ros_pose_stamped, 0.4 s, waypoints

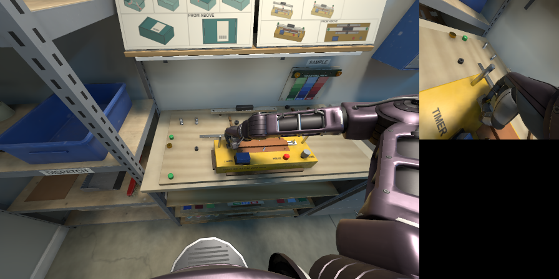R 494 -119 86, 0 0 -100, 91 42 0, 6, tips 15 24 91, 15 47 92, 5 37 55, -9 35 48, -18 35 44. Base. Camera 129 -8 544, 66 -4 -75, -7 -100 0
pose: {position: {x: 0.4942, y: -0.1191, z: 0.0864}, orientation: {x: 0.538, y: 0.843, z: -0.001, w: 0.000}}
gripper: {position: 0.0057}
thumb: {thumb_x: 0.0151, thumb_y: 0.0237, thumb_z: 0.0912}
index: {index_x: 0.0154, index_y: 0.0471, index_z: 0.0922}
middle: {middle_x: 0.0053, middle_y: 0.0369, middle_z: 0.0546}
ring: {ring_x: -0.0086, ring_y: 0.0353, ring_z: 0.0483}
little: {little_x: -0.0182, little_y: 0.0348, little_z: 0.0435}
base: {forward: 0.0000, left: 0.0000, turn_left: 0.000}

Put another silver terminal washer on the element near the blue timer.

pose: {position: {x: 0.4942, y: -0.1191, z: 0.0867}, orientation: {x: 0.538, y: 0.843, z: -0.001, w: 0.000}}
gripper: {position: 0.0074}
thumb: {thumb_x: 0.0150, thumb_y: 0.0212, thumb_z: 0.0914}
index: {index_x: 0.0154, index_y: 0.0496, index_z: 0.0922}
middle: {middle_x: 0.0052, middle_y: 0.0369, middle_z: 0.0548}
ring: {ring_x: -0.0086, ring_y: 0.0354, ring_z: 0.0481}
little: {little_x: -0.0179, little_y: 0.0348, little_z: 0.0435}
base: {forward: 0.0000, left: -0.0001, turn_left: 0.000}
